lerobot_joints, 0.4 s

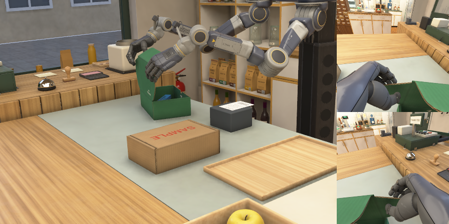R joints 27 65 -48 64 44 -58 56, 735 -157 1005, 27 59 -76, 92 -40 1, 21, tips 15 30 124, 21 65 125, 4 67 125, -12 66 121, -27 68 109. L joints 23 65 -42 58 47 -58 46, 745 148 1001, 22 -61 -76, -94 -33 -1, 21, tips 15 -30 124, 21 -65 125, 4 -66 125, -12 -67 122, -28 -69 109. Torso joints 553. Base. Camera 1189 1761 1338, -28 -92 -28, -95 31 -5
{"right_j1.pos": 27.2, "right_j2.pos": 65.1, "right_j3.pos": -48.2, "right_j4.pos": 63.8, "right_j5.pos": 44.4, "right_j6.pos": -57.6, "right_j7.pos": 56.0, "right_grip.pos": 22, "right_thumb_x.pos": 15.2, "right_thumb_y.pos": 30.2, "right_thumb_z.pos": 124.0, "right_index_x.pos": 21.0, "right_index_y.pos": 65.3, "right_index_z.pos": 125.1, "right_middle_x.pos": 4.3, "right_middle_y.pos": 66.7, "right_middle_z.pos": 125.0, "right_ring_x.pos": -12.4, "right_ring_y.pos": 66.2, "right_ring_z.pos": 121.3, "right_little_x.pos": -27.2, "right_little_y.pos": 68.5, "right_little_z.pos": 109.1, "left_j1.pos": 22.9, "left_j2.pos": 64.9, "left_j3.pos": -41.6, "left_j4.pos": 57.7, "left_j5.pos": 46.8, "left_j6.pos": -57.6, "left_j7.pos": 45.9, "left_grip.pos": 22, "left_thumb_x.pos": 15.4, "left_thumb_y.pos": -29.5, "left_thumb_z.pos": 123.6, "left_index_x.pos": 20.9, "left_index_y.pos": -65.4, "left_index_z.pos": 124.9, "left_middle_x.pos": 4.2, "left_middle_y.pos": -66.2, "left_middle_z.pos": 124.8, "left_ring_x.pos": -12.2, "left_ring_y.pos": -67.0, "left_ring_z.pos": 121.9, "left_little_x.pos": -27.8, "left_little_y.pos": -68.7, "left_little_z.pos": 109.3, "t1.pos": 552.5, "forward.pos": 0.0, "left.pos": 0.0, "turn_left.pos": 0.0}

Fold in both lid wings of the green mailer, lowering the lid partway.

{"right_j1.pos": 27.2, "right_j2.pos": 65.1, "right_j3.pos": -48.2, "right_j4.pos": 63.7, "right_j5.pos": 44.5, "right_j6.pos": -57.6, "right_j7.pos": 55.9, "right_grip.pos": 15, "right_thumb_x.pos": 15.2, "right_thumb_y.pos": 32.2, "right_thumb_z.pos": 124.0, "right_index_x.pos": 21.0, "right_index_y.pos": 61.2, "right_index_z.pos": 125.1, "right_middle_x.pos": 4.3, "right_middle_y.pos": 62.4, "right_middle_z.pos": 125.0, "right_ring_x.pos": -12.5, "right_ring_y.pos": 62.2, "right_ring_z.pos": 121.3, "right_little_x.pos": -27.2, "right_little_y.pos": 63.5, "right_little_z.pos": 109.1, "left_j1.pos": 23.0, "left_j2.pos": 64.9, "left_j3.pos": -41.6, "left_j4.pos": 57.7, "left_j5.pos": 46.9, "left_j6.pos": -57.6, "left_j7.pos": 45.8, "left_grip.pos": 0, "left_thumb_x.pos": 18.4, "left_thumb_y.pos": -62.6, "left_thumb_z.pos": 110.4, "left_index_x.pos": 19.9, "left_index_y.pos": -46.5, "left_index_z.pos": 119.0, "left_middle_x.pos": 4.2, "left_middle_y.pos": -56.3, "left_middle_z.pos": 121.7, "left_ring_x.pos": -12.2, "left_ring_y.pos": -61.0, "left_ring_z.pos": 121.8, "left_little_x.pos": -27.9, "left_little_y.pos": -61.9, "left_little_z.pos": 109.3, "t1.pos": 552.5, "forward.pos": -0.2, "left.pos": 0.0, "turn_left.pos": 0.0}
